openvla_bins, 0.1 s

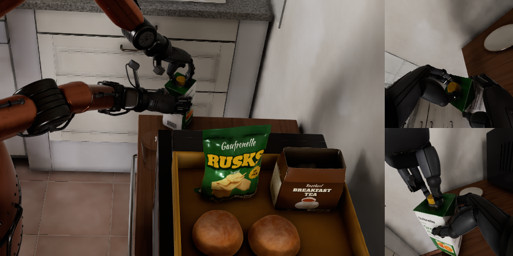R -42 -89 1575, 38 -21 90, 87 40 -28, 59, tips 14 4 105, 19 76 106, 4 76 105, -11 75 102. L -32 -131 1546, -1 69 72, -88 33 -33, 18, tips 13 -23 104, 22 -52 105, 6 -54 105, -8 -34 52. Camera 2019, 9 -73 -68

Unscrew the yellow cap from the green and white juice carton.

129 124 127 129 129 127 138 128 128 128 128 128 128 128 128 128 128 128 128 128 128 128 128 128 128 10 128 128 128 128 128 128 128 128 128 128 128 128
